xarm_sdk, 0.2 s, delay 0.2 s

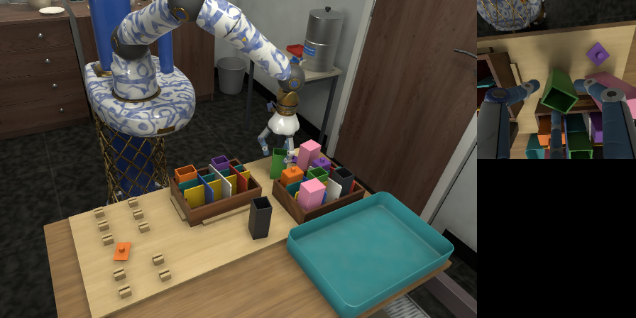R 461 320 108, -1 0 -100, 58 81 -1, 62, tips 0 -39 147, 34 19 147, -34 19 146. Base. Camera 1154 -259 758, -67 42 -61, 49 87 6
arm.set_servo_cartesian([460.6, 319.6, 108.3, -179.7, -0.3, 144.2])
arm.set_gripper_position(370)
arm.move_thumb(0.0, -38.6, 146.6)
arm.move_index(33.9, 19.5, 146.5)
arm.move_middle(-34.2, 19.2, 146.2)
base.move(0.0, 0.0, 0.0)

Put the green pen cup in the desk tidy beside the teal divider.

arm.set_servo_cartesian([460.5, 319.6, 108.5, -179.8, -0.2, 144.2])
arm.set_gripper_position(240)
arm.move_thumb(0.0, -26.7, 146.6)
arm.move_index(23.5, 13.2, 146.5)
arm.move_middle(-23.7, 14.0, 146.2)
base.move(0.0, 0.2, 0.0)
